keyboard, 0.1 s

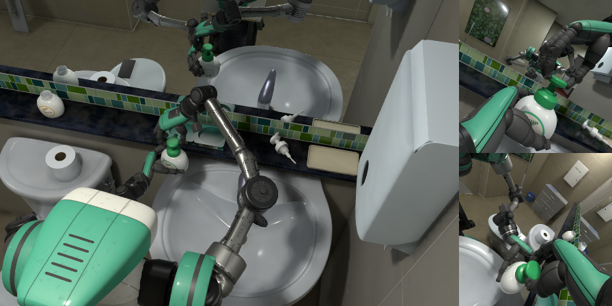R -165 1130 881, 0 100 0, -100 0 -2, 36, tips 15 22 125, 21 72 126, 4 73 125, -13 69 122, -27 72 109. L -160 1230 885, 88 31 37, 31 23 -92, 78, tips 14 1 125, 21 -97 127, 4 -86 125, -13 -90 122, -28 -91 108. Base. Camera 2310, 1 80 59, 100 -1 0

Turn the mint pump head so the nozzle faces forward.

R> e2 x17 thumb 0 -1 0 L> q1 x15
